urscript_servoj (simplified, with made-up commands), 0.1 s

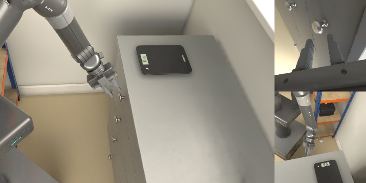R joints -77 37 2 119 -90 33 -158, 271 523 95, 58 23 -78, 46 69 55, 29. Camera 658 -126 1046, -26 58 -77, 81 56 15
servoj([-1.3469, 0.6453, 0.0386, 2.0838, -1.5721, 0.5776, -2.7618])
rq_move(187)

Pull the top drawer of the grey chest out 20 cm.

servoj([-1.3470, 0.6431, 0.0388, 2.0875, -1.5794, 0.5737, -2.7586])
